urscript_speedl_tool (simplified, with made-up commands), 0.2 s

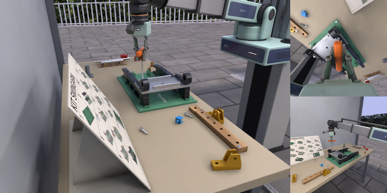R -21 221 845, 1 100 2, -95 0 30, 16. Base. Camera 1237, -1 43 91, 100 3 0

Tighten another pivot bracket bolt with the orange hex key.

speedl(in_tool([-0.001, -0.009, 0.001, -0.04, 0.00, -2.03]), a=5)
rq_move(255)
set_base([0.000, 0.000, 0.00])
